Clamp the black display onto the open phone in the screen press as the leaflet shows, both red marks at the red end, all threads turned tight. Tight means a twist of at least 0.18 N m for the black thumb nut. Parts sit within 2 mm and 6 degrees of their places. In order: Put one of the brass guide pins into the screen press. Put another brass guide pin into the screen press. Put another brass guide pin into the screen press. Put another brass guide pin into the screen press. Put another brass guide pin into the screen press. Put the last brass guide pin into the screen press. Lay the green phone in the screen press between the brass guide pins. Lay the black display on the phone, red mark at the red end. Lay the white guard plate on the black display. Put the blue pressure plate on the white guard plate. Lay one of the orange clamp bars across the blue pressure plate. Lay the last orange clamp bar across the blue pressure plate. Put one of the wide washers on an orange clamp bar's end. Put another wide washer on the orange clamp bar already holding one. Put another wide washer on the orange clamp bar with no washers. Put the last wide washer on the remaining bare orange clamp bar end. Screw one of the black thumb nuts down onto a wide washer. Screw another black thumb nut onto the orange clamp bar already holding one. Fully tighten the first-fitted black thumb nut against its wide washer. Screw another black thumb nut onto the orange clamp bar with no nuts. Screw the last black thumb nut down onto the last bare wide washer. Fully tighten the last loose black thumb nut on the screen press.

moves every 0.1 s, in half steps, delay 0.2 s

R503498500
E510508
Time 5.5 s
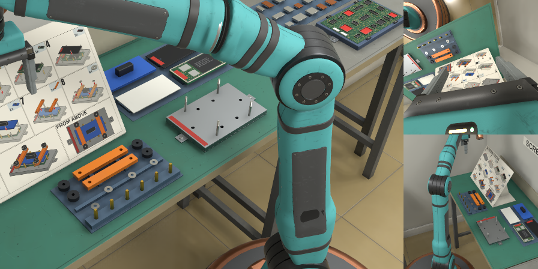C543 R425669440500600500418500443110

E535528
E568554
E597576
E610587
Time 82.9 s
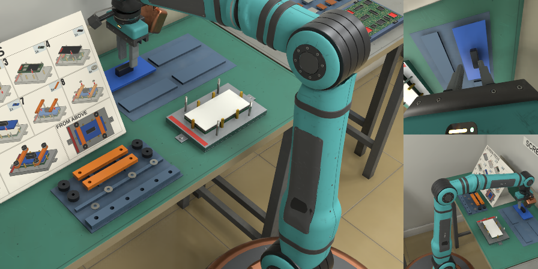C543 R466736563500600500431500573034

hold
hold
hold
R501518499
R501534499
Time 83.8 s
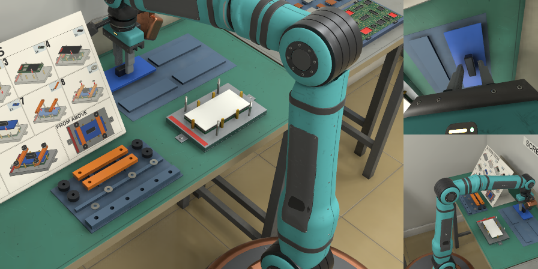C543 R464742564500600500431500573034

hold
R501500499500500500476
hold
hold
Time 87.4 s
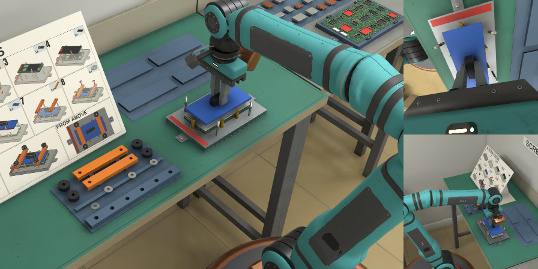C543 R525735528500600500431500573018

hold
R500504497
hold
hold
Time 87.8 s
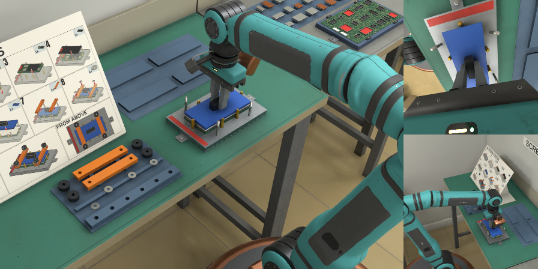C543 R525739528500600500431500573018

R501500499500500500514
hold
hold
hold
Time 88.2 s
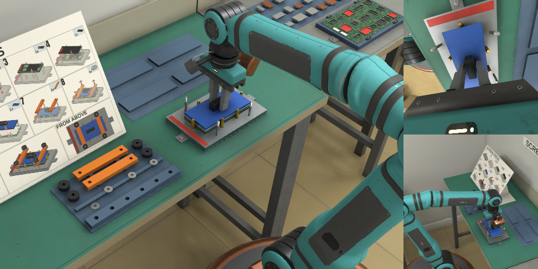C543 R525739528500600500431500573032

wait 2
R501478499
R497458497500500500494
R480446481
R459452462
R433466437
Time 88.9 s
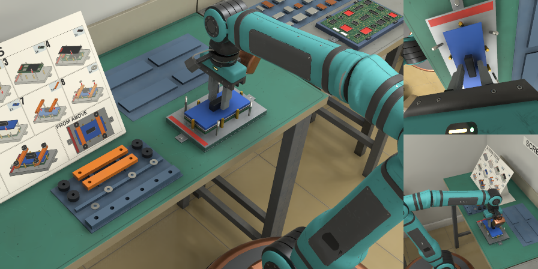C543 R525736528500600500431500573031

R413480420
R401492410
R395500407
R394506405
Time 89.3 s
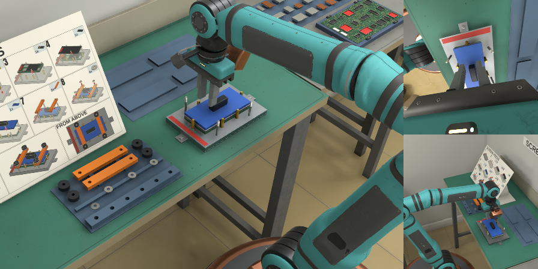C543 R515730520500600501432500573026

R394510405
R395512404
R395516404
R395518404
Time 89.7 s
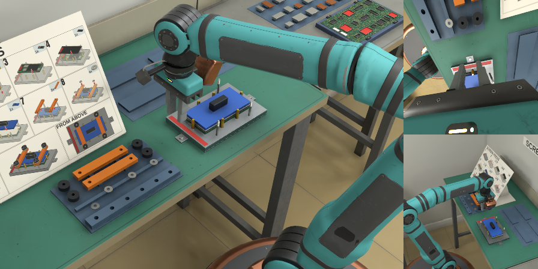C543 R498731504501600501431500573026

R397522405
R400528408
R406532414
R427534431
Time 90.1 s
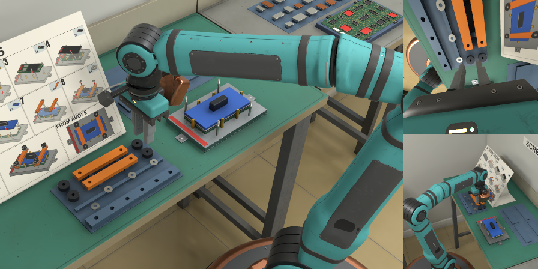C543 R480734489501600501431500573026

R449534452
R474524472
hold
hold
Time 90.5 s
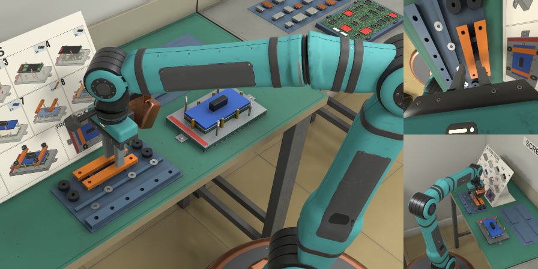C543 R466739476500600501432500573026

hold
hold
hold
hold
R503498500
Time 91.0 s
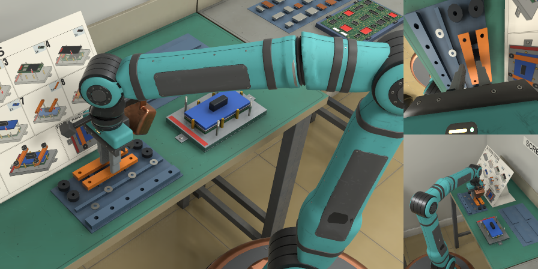C543 R465741475500600500431500573026

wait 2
R503506500
R503514500
R503520500
R503518500
R503512500
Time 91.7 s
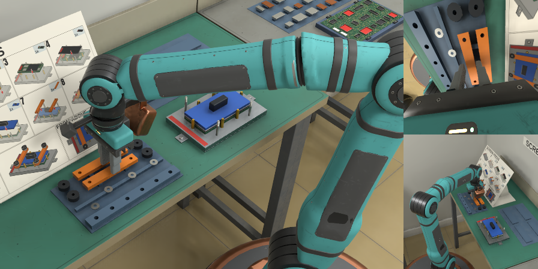C543 R465742475500600500431500573026

hold
hold
R501498499500500500488
hold
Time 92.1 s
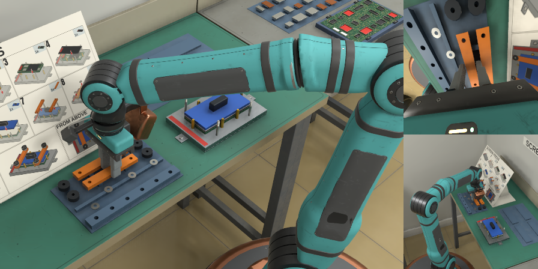C543 R465745475500600500431500573026

hold
hold
R503498500500500500491
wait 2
R504478501
R512460508500494500500
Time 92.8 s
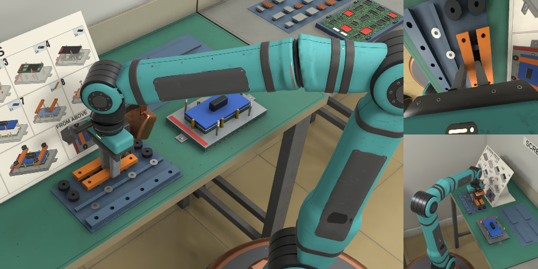C543 R465745475500600500431500573021

R533446529500480500500
R559444551500464500500
R581450569500450500500
R594458580501442502500
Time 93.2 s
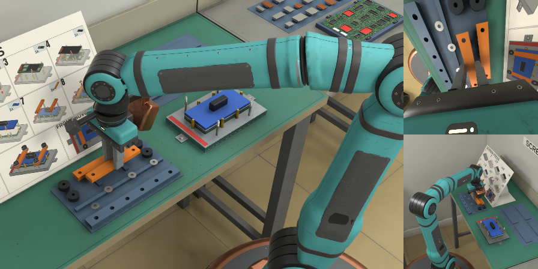C543 R468739478500600500427500568021

R600466587501436502500
R602472590503434501500
R604476589502434499500
R604480589502434499500
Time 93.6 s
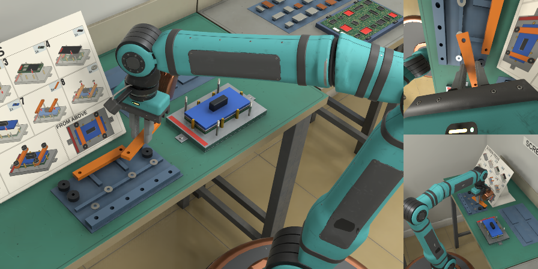C543 R483732491499600499408500540021

R605482590502434499500
R605484592502434500500
R605488591504434498500
R606490591504434498500
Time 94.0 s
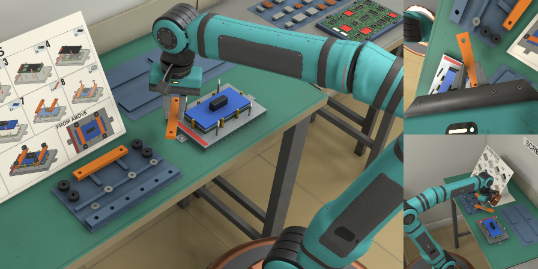C543 R500729507499600499400499502021

R606492592502434498500
R605496591502434498500
R601500590503436499500
R597506584503440499500
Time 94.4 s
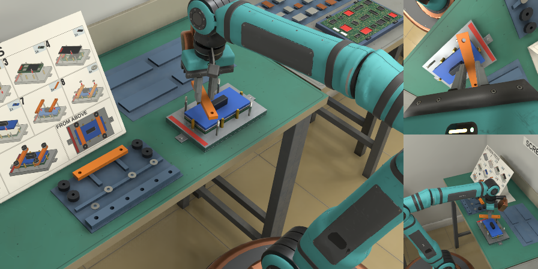C543 R518728522499600499406499465021

R578512566501450498500
R557516548501464498500
R532514528501480498500
hold
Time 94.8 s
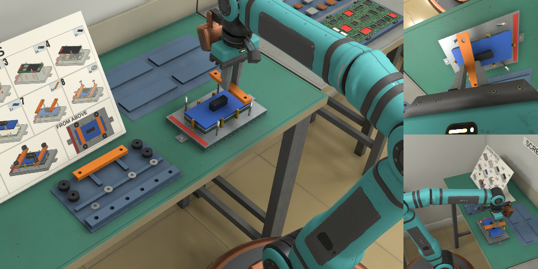C543 R532729535499600500423499436021

R506502503
hold
hold
hold
hold
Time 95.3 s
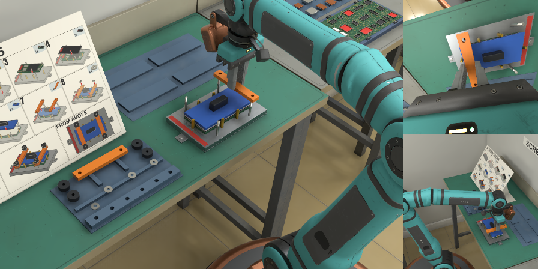C543 R535731538500600500427500432021

R500498497
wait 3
R501502499
R500508500
R500514500
R500518497
R500524497
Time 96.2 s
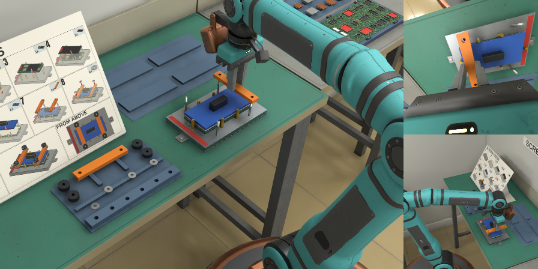C543 R535732538500600500427500432021

R501530499
R501528499
R501522499
R501512499
